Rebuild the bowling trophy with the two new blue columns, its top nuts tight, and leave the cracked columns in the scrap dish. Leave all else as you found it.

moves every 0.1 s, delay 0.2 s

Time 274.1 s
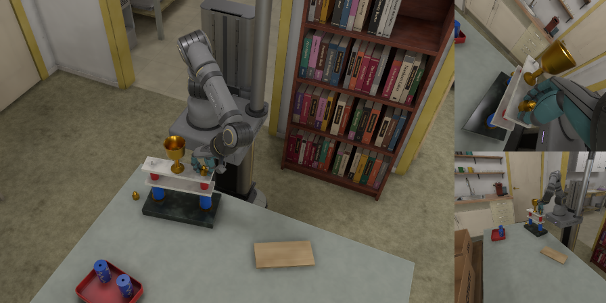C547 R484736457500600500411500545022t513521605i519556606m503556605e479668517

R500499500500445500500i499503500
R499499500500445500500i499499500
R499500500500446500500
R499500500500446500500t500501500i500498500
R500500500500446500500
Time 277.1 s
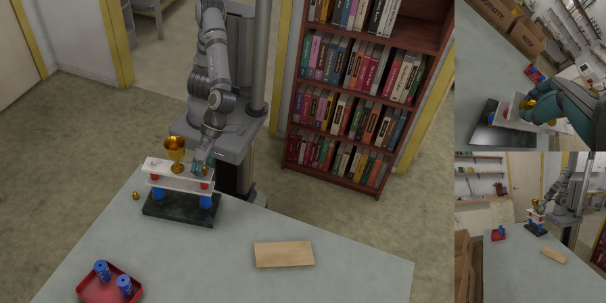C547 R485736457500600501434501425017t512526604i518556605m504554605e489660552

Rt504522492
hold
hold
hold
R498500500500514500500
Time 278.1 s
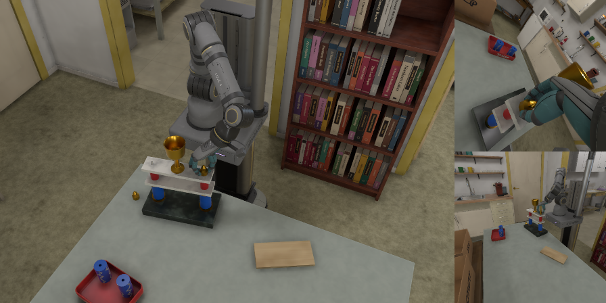C547 R485736457500600500401500487016t511525604i518555605m503554605e482662532

hold
hold
R498500501501514500500
R498500501501527500500
R498500501500537500500
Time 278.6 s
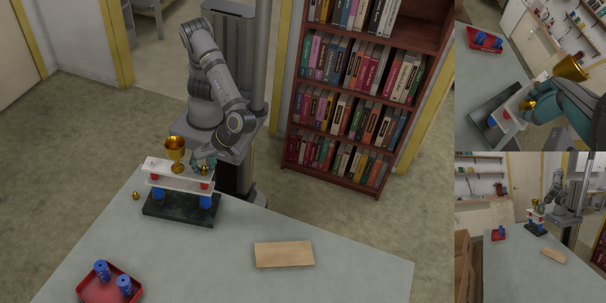C547 R485736457500600500400500505016t511525604i518555605m503553605e480664526

R498500501500537500500
R498500501500526500500
hold
R498500501500504500500t507523491
hold
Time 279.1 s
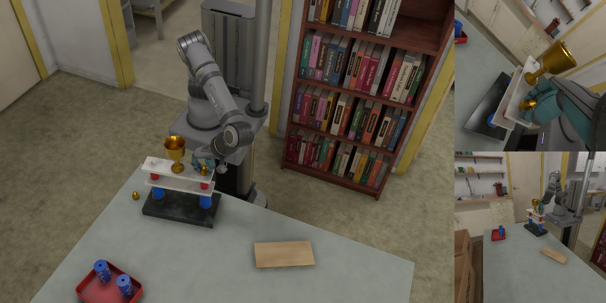C547 R485736457500600500413500550016t511525604i518554605m503553604e478669516

hold
R498500501500499499500t506518494i499490497m500495498
R498500501500497499500t502506498i500497499m500498499
R498500501500496500500t500499500i500501500m500501500
R499500501500494500500t500499500i500502500
R499500501500483500500t500499500i500502500m500502500
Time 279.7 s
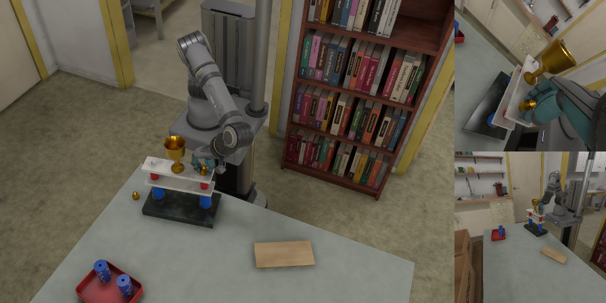C547 R485736457500600500413500550017t510524604i518554605m503553604e478669515

R499500500500471499500t500499500i500503500m500503500
R500500500500457500500t500494500i500505500m500506500
R500500500500449500500t501494500
R500499501500444500500t501494500
R500500501500442500500t501495500
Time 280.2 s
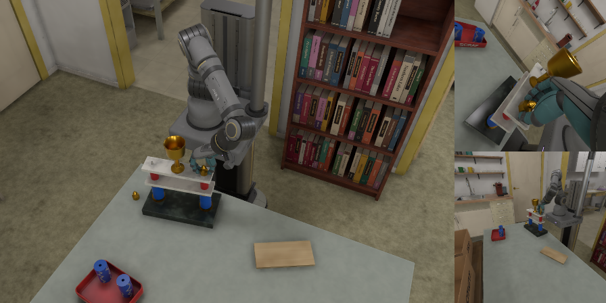C547 R485737457500600500402500521023t511521604i518558605m503557605e479665522

R500500501500442500500t501498500
R500500500500442500500t500501500
R500500500500442500500t500502500i500501500
R500500499499443500500t500508499i500497500m500499500
R499499499499448500500t501513498i500493500m500497500
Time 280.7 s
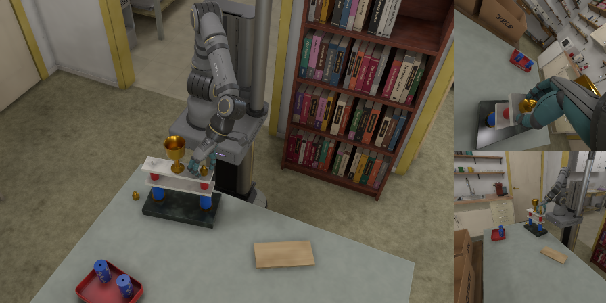C547 R485737457500600501421501439032t513516604i518561605m503560605e488660546

R499499499499456500500t501514497i500491499m500496499
R499499499499471500500t500495501i500502501m500502501
R499500499t499491502
Rt498490502i500505501
Rt499496500i500502500
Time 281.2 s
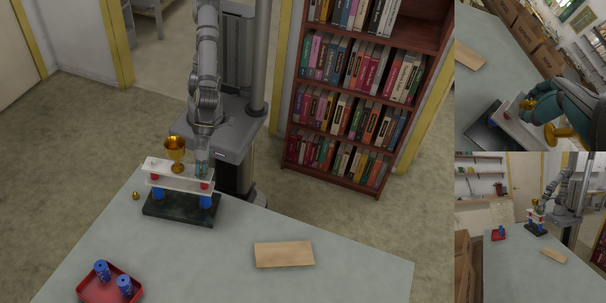C547 R485736457500600500481500402020t514525603i518558605m503558604e486661556

hold
Rt500505500i500495500m500497500
R499500500500501500500t500506500i500494500m500494500
R499500500500503500500i500494500
R499500500501504500500t500505500i500493500m500494500
